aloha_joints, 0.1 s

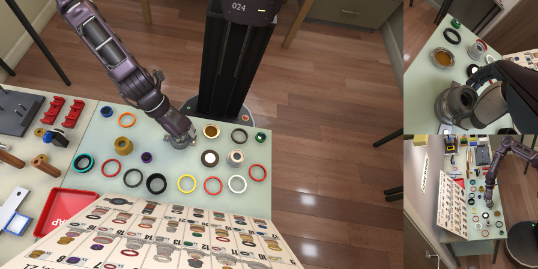R joints 101 52 -133 111 111 -22 -39, 428 -134 54, 0 0 -100, 27 96 0, 48, tips 13 9 105, 20 70 105, 6 70 105, -8 34 55, -18 32 50. Torso joints 670. Base. Camera 712 -69 621, -46 0 -89, -16 98 8
[1.769, 0.913, -2.326, 1.932, 1.940, -0.388, -0.682, 0.60, 0.013, 0.009, 0.105, 0.020, 0.070, 0.105, 0.006, 0.070, 0.105, -0.008, 0.034, 0.055, -0.018, 0.032, 0.050, 0.670, 0.000, 0.000, 0.000]

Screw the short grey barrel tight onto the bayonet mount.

[1.613, 0.897, -2.091, 1.773, 2.184, -0.728, -1.230, 0.60, 0.013, 0.009, 0.105, 0.020, 0.070, 0.105, 0.005, 0.070, 0.105, -0.008, 0.034, 0.055, -0.017, 0.032, 0.050, 0.669, 0.000, 0.000, 0.000]
